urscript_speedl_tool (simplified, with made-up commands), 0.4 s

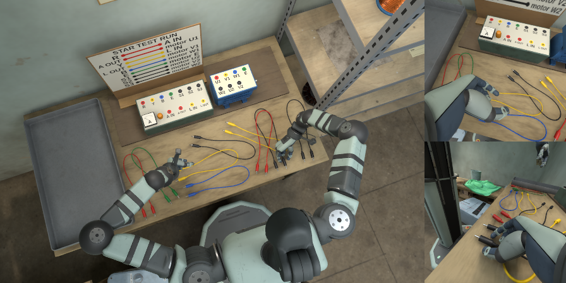R 311 1433 271, 16 79 -59, -96 0 -26, 13, tips 12 22 104, 13 58 106, 6 36 63, -8 34 56. L -97 1256 226, 74 65 18, 66 -65 -38, 17, tips 12 -19 105, 13 -60 105, 6 -37 63, -9 -34 56. Base. Camera 2268, 0 97 24, 100 0 0

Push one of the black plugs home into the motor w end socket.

right: speedl(in_tool([-0.003, -0.002, 0.004, 0.00, 0.00, 0.00]), a=5)
right: rq_move(215)
right: set_thumb([0.000, 0.000, 0.000])
right: set_index([0.000, 0.000, 0.000])
right: set_middle([0.000, 0.000, 0.000])
right: set_ring([0.000, 0.000, 0.000])
left: speedl(in_tool([0.000, 0.000, 0.000, 0.00, 0.00, 0.00]), a=5)
left: rq_move(200)
left: set_thumb([0.000, 0.000, 0.000])
left: set_index([0.000, 0.000, 0.000])
left: set_middle([0.000, 0.000, 0.000])
left: set_ring([0.000, 0.000, 0.000])
set_base([0.000, 0.000, 0.000])
